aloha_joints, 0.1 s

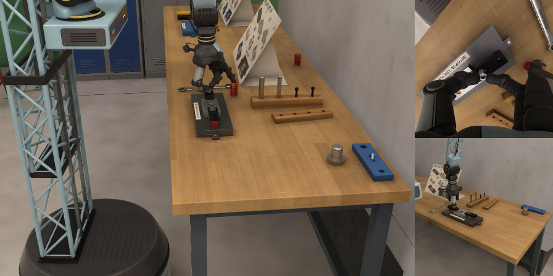R joints 24 45 30 138 86 -18 -142, 482 38 76, 4 5 -100, 59 81 7, 10, tips 0 -20 157, 30 106 172, 0 14 159, -30 109 169. Torso joints 678. Base. Camera 517 -1674 775, -2 88 -47, 100 2 -1
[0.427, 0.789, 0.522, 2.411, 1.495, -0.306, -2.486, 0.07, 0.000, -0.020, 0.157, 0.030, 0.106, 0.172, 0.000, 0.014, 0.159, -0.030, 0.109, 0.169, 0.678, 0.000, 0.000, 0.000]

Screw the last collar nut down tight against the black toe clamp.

[0.459, 0.807, 0.565, 2.415, 1.438, -0.355, -2.164, 0.00, 0.000, -0.007, 0.151, 0.030, 0.108, 0.170, 0.000, -0.004, 0.149, -0.030, 0.106, 0.171, 0.677, 0.000, 0.000, 0.000]
